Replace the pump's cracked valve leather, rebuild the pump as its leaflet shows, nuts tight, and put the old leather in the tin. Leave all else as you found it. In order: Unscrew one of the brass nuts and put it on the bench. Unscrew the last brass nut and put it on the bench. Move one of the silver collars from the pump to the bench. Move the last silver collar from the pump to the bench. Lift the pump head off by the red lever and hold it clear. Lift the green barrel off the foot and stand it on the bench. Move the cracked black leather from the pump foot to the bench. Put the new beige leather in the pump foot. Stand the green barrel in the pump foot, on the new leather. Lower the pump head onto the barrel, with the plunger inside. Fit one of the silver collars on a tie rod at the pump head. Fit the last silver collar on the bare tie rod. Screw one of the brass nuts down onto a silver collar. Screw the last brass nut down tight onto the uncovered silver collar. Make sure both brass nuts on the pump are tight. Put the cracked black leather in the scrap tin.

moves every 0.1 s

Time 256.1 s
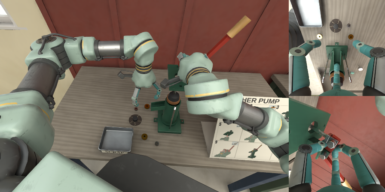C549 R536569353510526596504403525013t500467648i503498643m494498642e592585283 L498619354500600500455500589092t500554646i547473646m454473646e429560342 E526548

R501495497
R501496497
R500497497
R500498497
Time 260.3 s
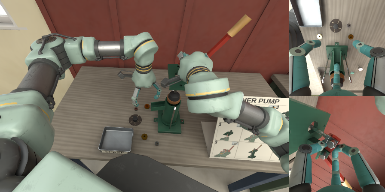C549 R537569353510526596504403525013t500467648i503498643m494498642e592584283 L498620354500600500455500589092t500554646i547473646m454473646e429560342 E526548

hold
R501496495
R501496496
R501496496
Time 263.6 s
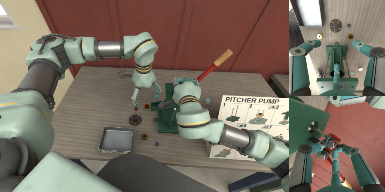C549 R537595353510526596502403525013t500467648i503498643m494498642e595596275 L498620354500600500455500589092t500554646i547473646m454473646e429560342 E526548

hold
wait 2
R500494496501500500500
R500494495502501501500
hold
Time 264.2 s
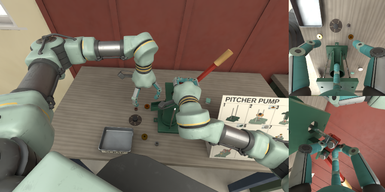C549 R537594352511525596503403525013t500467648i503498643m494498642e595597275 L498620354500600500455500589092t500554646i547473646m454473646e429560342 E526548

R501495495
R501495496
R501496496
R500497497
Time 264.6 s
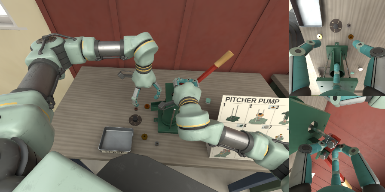C549 R537595352511524596503403524013t500467648i503498643m494498642e595597275 L498620354500600500455500589092t500554646i547473646m454473646e429560342 E526548

R500498497
R500498497
R500498497
hold
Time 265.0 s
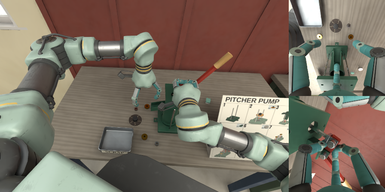C549 R537596352511524596504403524013t500467648i503498643m494498642e595598274 L498620354500600500455500589092t500554646i547473646m454473646e429560342 E526548

hold
hold
hold
R500501497e504497500
R500507497e503499499
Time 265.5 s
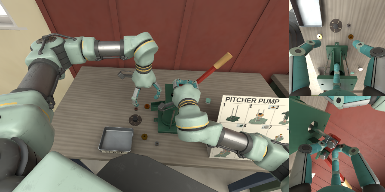C549 R537597352511524596504403524013t500467648i503498643m494498642e595598274 L498620354500600500455500589092t500554646i547473646m454473646e429560342 E526548

R500513497e504501497
R501512497e503503496
R501509497e503502497
R501508497t500530487i476489479m523491481
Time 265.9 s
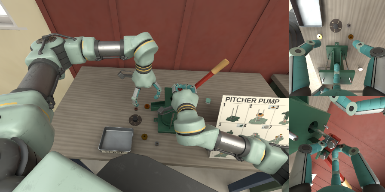C549 R537602352511525596504403524013t500467648i503498643m494498642e595600272 L498620354500600500455500589092t500554646i547473646m454473646e429560342 E526548

R500506498t500511497i491496494m509497495
R500507497t500499500i501500500m499500500
Rt500497500i502500500m498500500
Rt500497500i502501500m497501500
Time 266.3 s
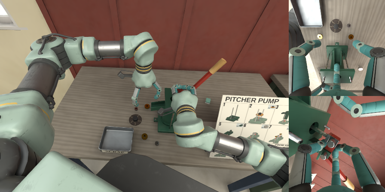C548 R537604353511523597503403523017t500465648i505500644m492500643e596601273 L498619355500600500455500589092t500554646i547473646m454473646e429560343 E526548

Rt500496499i503501499m497501499
Rt500493499i518511501m482512502
Rt500497499i525516501m478515502
R500502498t500502500i525517501m478516503
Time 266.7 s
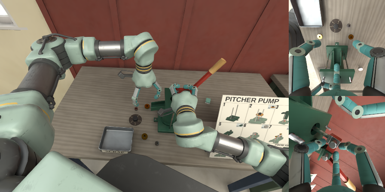C548 R537605353511524597503403523040t500459647i518509645m479509645e596601272 L498620355500600500455500589092t500554646i547473646m454473646e429560343 E526548

Rt500506500i511508501m492507502
R500500494t500507500i501501501m500502501 L498503501t500492500i493504500m507504500
R500499487t500507500m503499501 L493512508500502500500t500487500i489506500m511506500
R500499481m503499500 L488526516500505500500t500487500i489506500m511506500
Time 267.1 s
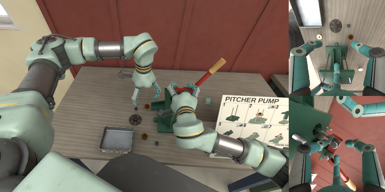C548 R537606352511524596503403524050t500466647i528516646m472516646e596602272 L498621356500600500455500589080t500547646i542476646m459476646e428561343 E526548

R500499479e503506493 L483538523500507500500t500488500i489506500m510506500
R502498476 L481548525500508500500t500489500i490506500m510506500
R507497470 L482554524500509500500t500489500i490506500m510506500
R518492467501497500500 L485557521501509500500t500489500i490506500m510506500
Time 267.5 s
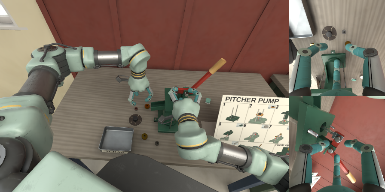C548 R537606345511524596503403524047t500469647i527515646m473516646e597605268 L492634363500600499462501593055t500534646i531482646m469482646e426568341 E526548

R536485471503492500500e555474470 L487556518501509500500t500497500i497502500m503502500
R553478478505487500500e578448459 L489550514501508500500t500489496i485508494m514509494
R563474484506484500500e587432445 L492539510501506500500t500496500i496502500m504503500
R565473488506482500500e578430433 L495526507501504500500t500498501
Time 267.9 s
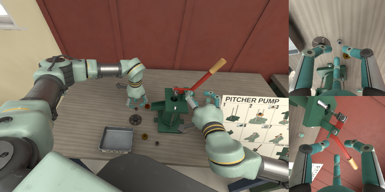C548 R552600336499520598501402520046t500469647i527515646m473516646e618593256 L488654370500600499473501596027t500522644i518489644m482490644e427577340 E526548

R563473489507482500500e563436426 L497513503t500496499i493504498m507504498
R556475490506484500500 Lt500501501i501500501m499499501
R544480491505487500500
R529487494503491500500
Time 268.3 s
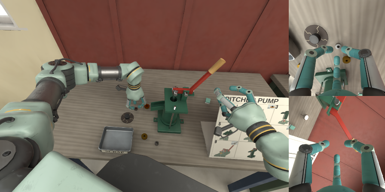C548 R571592333481513597498401513046t500469647i527515646m473516646e636574233 L486658371500600500475500597027t500523646i519489646m482489645e426579339 E526548

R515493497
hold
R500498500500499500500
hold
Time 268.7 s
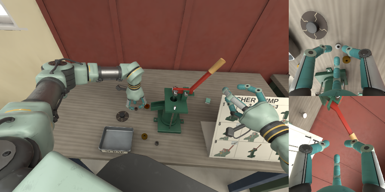C548 R575590333477512597497401511046t500469647i527515646m473516646e638572227 L486658371500600500474500597031t500524646i520488646m480488646e427579339 E526548

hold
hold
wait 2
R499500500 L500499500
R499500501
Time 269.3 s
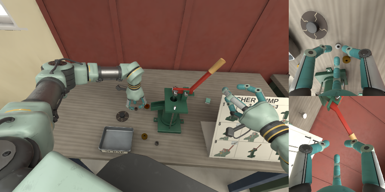C548 R574590333476512596497401511046t500469647i527515646m473516646e638572227 L486658371500600500474500597031t500524646i520488646m480488646e427579339 E526548

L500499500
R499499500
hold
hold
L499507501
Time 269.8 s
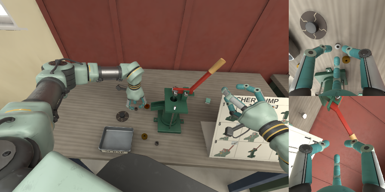C548 R574591333476512596497401511046t500469647i527515646m473516646e638572228 L487658372500600500474500597031t500524646i520488646m480488646e427579339 E526548

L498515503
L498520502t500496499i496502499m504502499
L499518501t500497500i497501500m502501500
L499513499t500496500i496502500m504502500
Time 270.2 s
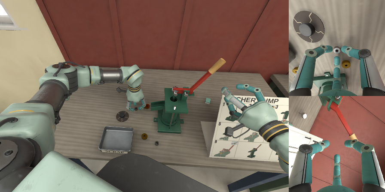C548 R574591333476512596497401511046t500469647i527515646m473516646e638572228 L486664373500600500474500597027t500521646i518490646m481489646e428582339 E526548

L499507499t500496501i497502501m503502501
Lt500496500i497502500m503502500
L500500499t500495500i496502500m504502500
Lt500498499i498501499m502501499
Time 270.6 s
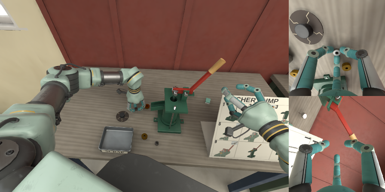C548 R574591334476512596497401511046t500469647i527515646m473516646e638573228 L486666373500600500474500597019t500517647i515491646m485491646e429583339 E526548

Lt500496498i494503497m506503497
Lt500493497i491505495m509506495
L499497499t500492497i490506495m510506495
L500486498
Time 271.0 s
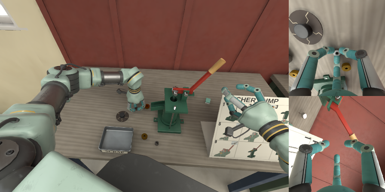C548 R574591334476512596497401511046t500469647i527515646m473516646e638572228 L486666373500600500474500597014t500515646i513493645m486492645e429583339 E526548

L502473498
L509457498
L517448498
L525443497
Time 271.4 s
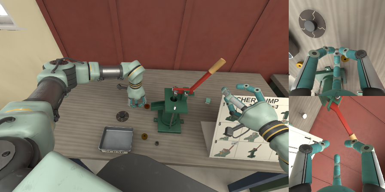C548 R574591333476512596497401511046t500469647i527515646m473516646e638572228 L489655372500600500474500597014t500515646i513493645m486492646e428577340 E526548

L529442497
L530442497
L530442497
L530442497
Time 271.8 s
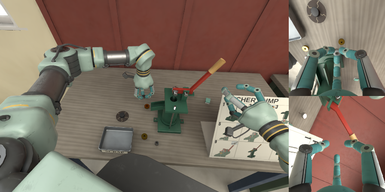C548 R574591333476512596497401511046t500469647i527515646m473516646e638572228 L498635372500600500474500597014t500515646i513493645m486492646e434567344 E526548

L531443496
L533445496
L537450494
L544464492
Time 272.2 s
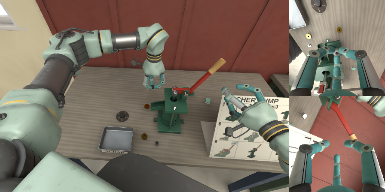C548 R574591333476512596497401511046t500469647i527515646m473516646e638572228 L510617371500600500474500597014t500515646i513493645m486492646e444556346 E526548

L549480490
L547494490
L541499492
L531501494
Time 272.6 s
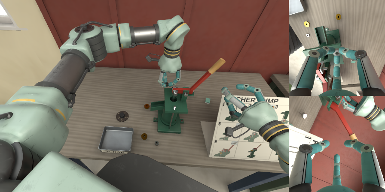C548 R574591333476512596497401511046t500469647i527515646m473516646e637572228 L526612368499600500474500597014t500515646i513493645m486492646e458553347 E526548

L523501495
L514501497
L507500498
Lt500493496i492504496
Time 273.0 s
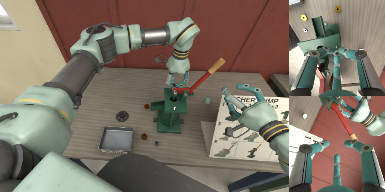C548 R574591333476512596497401511046t500469647i527515646m473516646e638572228 L532613367499600500474500597014t500515646i513493645m486492646e465554346 E526548

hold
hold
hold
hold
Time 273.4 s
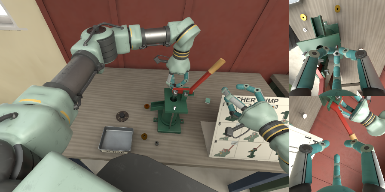C548 R574591333476512596497401511046t500469647i527515646m473516646e638572228 L533613367500600500474500597014t500514645i513493645m486492646e465554346 E526548

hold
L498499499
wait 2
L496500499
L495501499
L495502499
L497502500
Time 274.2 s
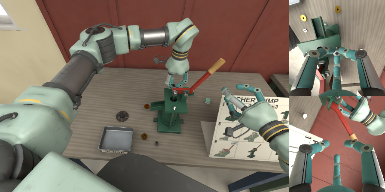C548 R574591333476512596497401511046t500469647i527515646m473516646e638572228 L532614367500600500475500597014t500514645i513493645m486492646e464554346 E526548

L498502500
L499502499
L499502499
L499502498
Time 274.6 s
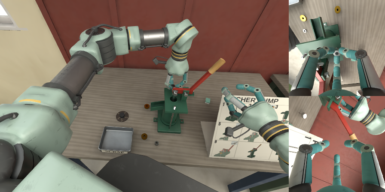C548 R574591333476512596497401511046t500469647i527515646m473516646e638572228 L532615368500600500474500597014t500515645i513493645m486492646e464555346 E526548

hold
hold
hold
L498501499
